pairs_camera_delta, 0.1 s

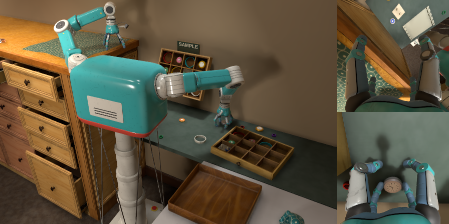R 337 75 1872, 1 87 50, -26 -48 84, 63, tips 0 -37 123, 37 0 123, 0 40 123, -40 0 123. L -330 -407 1838, 2 87 50, 90 20 -38, 126, tips 0 73 123, 73 0 123, 0 -73 123, -73 0 123. Base. Camera 1021, -2 -87 -50

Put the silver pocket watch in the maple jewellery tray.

R: position x=-10 y=+7 z=-12 grip=-3 thumb thumb_x=+0 thumb_y=+0 thumb_z=+0 index index_x=+1 index_y=+0 index_z=+0 middle middle_x=+0 middle_y=-2 middle_z=+0 ring ring_x=+4 ring_y=+0 ring_z=+0 | L: position x=+0 y=+0 z=+0 rotation rx=+0.1 ry=+0.0 rz=+0.0 | base forward=+0 left=+0 turn_left=+0.0
